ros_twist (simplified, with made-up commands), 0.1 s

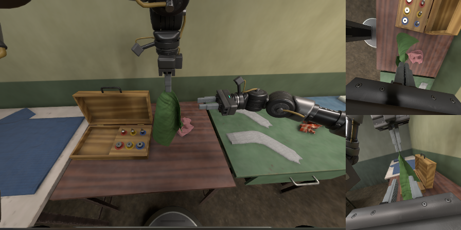R 499 -116 331, 0 100 -9, 100 0 0, 30. L 500 16 403, 0 0 -100, 100 -1 0, 2. Base. Head 0 45. Camera 132 0 631, 71 0 -71, 0 -100 0

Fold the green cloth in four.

right_twist: {linear: {x: 0.000, y: 0.000, z: 0.000}, angular: {x: 0.00, y: 0.00, z: 0.00}}
right_gripper: {position: 0.030}
left_twist: {linear: {x: 0.000, y: 0.000, z: 0.000}, angular: {x: 0.00, y: 0.00, z: 0.00}}
left_gripper: {position: 0.000}
cmd_vel: {linear: {x: 0.000, y: 0.000}, angular: {z: 0.00}}
head: {pan: 0.00, tilt: 0.00}
